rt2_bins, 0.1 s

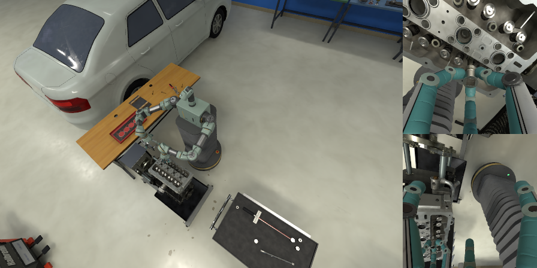R 467 -235 1025, -13 8 -99, -96 24 14, 142, tips 0 -82 146, 71 41 147, -71 41 147. L 529 -6 961, 18 0 -98, 88 -46 16, 18, tips 0 18 146, 14 -9 145, -14 -7 145. Base. Camera 743 726 2515, -36 -34 -87, -57 82 -9

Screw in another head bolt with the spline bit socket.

0 128 128 128 128 128 128 0 128 128 128 128 128 128 128 128 128 128 128 128 128 128 124 250 128 128 128 130 128 129 128 127 128 128 128 128
